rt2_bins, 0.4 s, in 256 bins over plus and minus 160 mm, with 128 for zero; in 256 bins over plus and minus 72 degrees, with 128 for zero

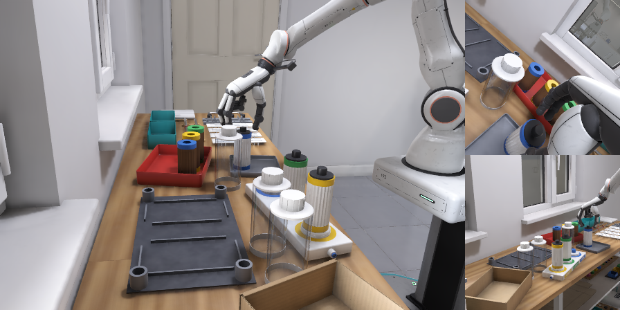R 513 -369 153, 0 1 -100, 99 -10 0, 65, tips 21 23 176, 34 109 178, 9 110 178, -14 57 94, -30 55 85. Base. Camera 1004 760 484, -35 -87 -33, -93 37 3

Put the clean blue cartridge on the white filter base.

0 129 128 110 128 128 128 133 128 128 128 128 128 128 128 128 128 128 128 128 128 128 128 128 128 128
